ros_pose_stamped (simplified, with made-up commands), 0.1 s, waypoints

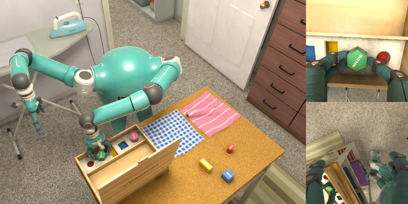R 261 -460 175, 10 1 -99, -99 -7 -10, 126, tips 0 -75 146, 12 74 147, -12 74 147. L 429 -205 47, 13 8 -99, 38 -92 -3, 40, tips 0 29 145, 12 -28 147, -12 -28 147. Base. Camera 1115 -101 1136, -65 15 -74, 22 98 0
right_pose: {position: {x: 0.2610, y: -0.4597, z: 0.1751}, orientation: {x: -0.729, y: 0.683, z: -0.033, w: 0.040}}
right_gripper: {position: 0.1261}
right_thumb: {thumb_x: 0.0000, thumb_y: -0.0749, thumb_z: 0.1456}
right_index: {index_x: 0.0115, index_y: 0.0736, index_z: 0.1467}
right_middle: {middle_x: -0.0115, middle_y: 0.0736, middle_z: 0.1467}
left_pose: {position: {x: 0.4293, y: -0.2052, z: 0.0474}, orientation: {x: -0.978, y: -0.192, z: -0.073, w: 0.028}}
left_gripper: {position: 0.0396}
left_thumb: {thumb_x: 0.0000, thumb_y: 0.0285, thumb_z: 0.1454}
left_index: {index_x: 0.0115, index_y: -0.0283, index_z: 0.1467}
left_middle: {middle_x: -0.0115, middle_y: -0.0282, middle_z: 0.1467}
base: {forward: 0.0000, left: 0.0000, turn_left: 0.000}

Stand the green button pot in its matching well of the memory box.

left_pose: {position: {x: 0.4293, y: -0.2051, z: 0.0478}, orientation: {x: -0.978, y: -0.193, z: -0.075, w: 0.022}}
left_gripper: {position: 0.0401}
left_thumb: {thumb_x: 0.0000, thumb_y: 0.0287, thumb_z: 0.1454}
left_index: {index_x: 0.0115, index_y: -0.0285, index_z: 0.1467}
left_middle: {middle_x: -0.0115, middle_y: -0.0285, middle_z: 0.1466}
base: {forward: 0.0003, left: -0.0002, turn_left: 0.000}
